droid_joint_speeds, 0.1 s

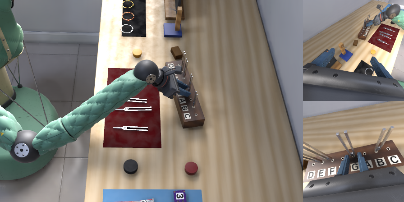R joints 61 -4 -58 83 -141 67 17, 844 374 60, 47 61 -64, 79 -61 0, 25. L joints 55 137 -60 136 -48 22 -39, 434 615 239, 81 -17 -57, -34 -92 -20, 110. Torso joints 473. Camera 1307 -468 1234, -36 49 -80, 76 65 5

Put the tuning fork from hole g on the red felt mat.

[0.01, -0.01, 0.00, -0.02, 0.01, 0.01, -0.01, 0.83, 0.00, 0.00, 0.00, 0.00, 0.00, 0.00, 0.00, 0.00, 0.000]
